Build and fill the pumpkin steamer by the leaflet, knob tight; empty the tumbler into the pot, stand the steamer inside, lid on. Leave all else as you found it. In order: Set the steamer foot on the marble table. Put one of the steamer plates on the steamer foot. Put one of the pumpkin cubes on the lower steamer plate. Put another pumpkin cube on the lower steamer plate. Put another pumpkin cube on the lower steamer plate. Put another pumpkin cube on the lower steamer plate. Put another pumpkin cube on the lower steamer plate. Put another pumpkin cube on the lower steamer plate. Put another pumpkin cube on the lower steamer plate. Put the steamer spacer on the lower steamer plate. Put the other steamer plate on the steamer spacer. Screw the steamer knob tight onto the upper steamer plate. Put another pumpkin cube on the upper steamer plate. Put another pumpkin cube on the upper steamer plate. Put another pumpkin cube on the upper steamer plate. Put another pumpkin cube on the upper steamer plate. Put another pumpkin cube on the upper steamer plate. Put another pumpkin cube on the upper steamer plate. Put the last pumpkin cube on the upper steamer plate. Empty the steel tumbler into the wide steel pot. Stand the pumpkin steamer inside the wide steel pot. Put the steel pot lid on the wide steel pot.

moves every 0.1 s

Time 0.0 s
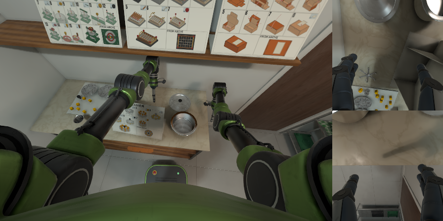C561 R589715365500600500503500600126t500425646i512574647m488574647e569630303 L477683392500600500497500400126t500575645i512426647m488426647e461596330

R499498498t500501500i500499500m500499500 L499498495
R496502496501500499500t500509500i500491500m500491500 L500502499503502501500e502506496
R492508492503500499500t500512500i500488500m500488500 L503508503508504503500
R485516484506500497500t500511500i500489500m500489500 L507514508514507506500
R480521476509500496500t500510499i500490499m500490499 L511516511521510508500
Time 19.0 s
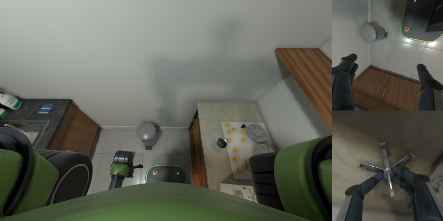C561 R684739215497600507461493592014t500484645i512517646m488514646e603641237 L441717269492596528504528404126t500575645i512426647m488426647e437636187

R493469539500486500500
R491478553500480500500
R489487561501477500500
R485495564501476500500
R482499564501475500500
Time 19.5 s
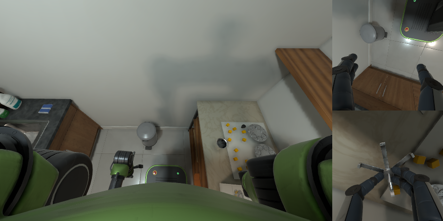C561 R682731233496600506442493581014t500484645i512517646m488514646e590648243 L441717268492596528504528404126t500575645i512426647m488426647e438636187

R477500563500475500500
R473499561500475500500
R469499560500475500500
R465498559501475500500
R461497558501475500500
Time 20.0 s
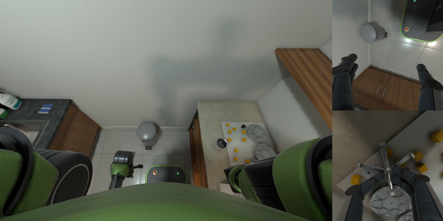C561 R670731261494600503415493553014t500484645i512517646m488514646e578653248 L441717268492596528504528404126t500575645i512426647m488426647e438636187

R458496557501475500500
R456494556501476501500
R455493556501476501500
R455492556501476501500
R455493556501476500500
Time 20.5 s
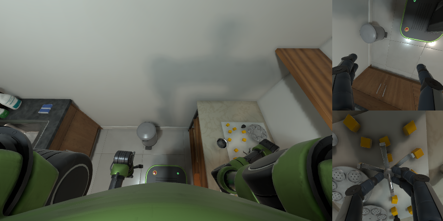C561 R653729284493600501402493520014t500484645i512517646m488514646e565655248 L441717268492596528504528404126t500575645i512426647m488426647e438636187

R457493557501476500500
R459495558501476500500
R464497560501475501500
R468499560500475501500
R470501560500475500500
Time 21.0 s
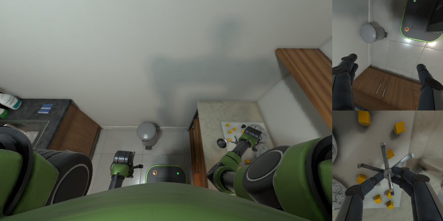C561 R638727308493600499401493486014t500484645i512517646m488514646e561655249 L441717268492596528504528404126t500575645i512426647m488426647e438636187

R470502560501475500500
R467501560501475500500
R463501559501475501500
R458499557501476500500
R454499554501477500500
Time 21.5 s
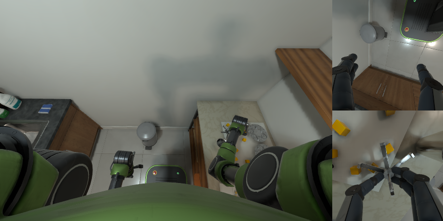C561 R625728330494600496411493455014t500484645i512517646m488514646e563654257 L441717268492596528504528404126t500575645i512426647m488426647e438636187

R451501552501478500500
R449505550500478500500
R452512544500480501500
R459521535500484501500
R471525523501489501500
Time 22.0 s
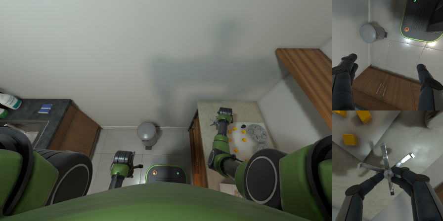C561 R605732352495600494430492429014t500484645i512517646m488514646e563652266 L441717268492596528504528404126t500575645i512426647m488426647e438636187

R483525513501494500500
R492518505
R497510501
Ri500487495
hold
